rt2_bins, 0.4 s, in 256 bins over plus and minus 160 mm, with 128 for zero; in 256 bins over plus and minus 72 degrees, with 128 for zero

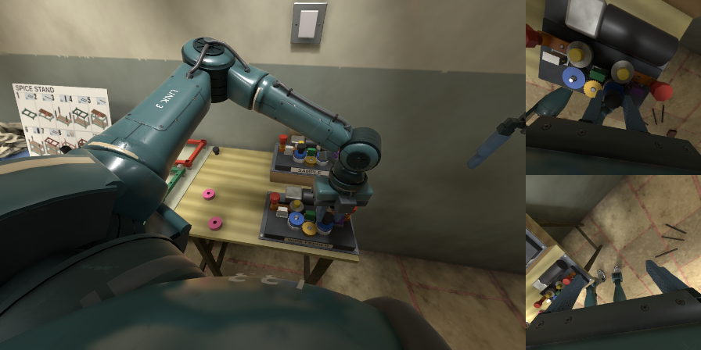R 546 -194 263, 0 0 -100, 0 -100 0, 110. L 397 56 92, 0 0 -100, 57 -82 0, 35. Base. Camera 96 48 479, 59 42 -69, 58 -81 0

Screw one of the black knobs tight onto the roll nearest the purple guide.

0 128 128 128 128 128 128 0 128 128 128 128 128 53 204 128 128 128
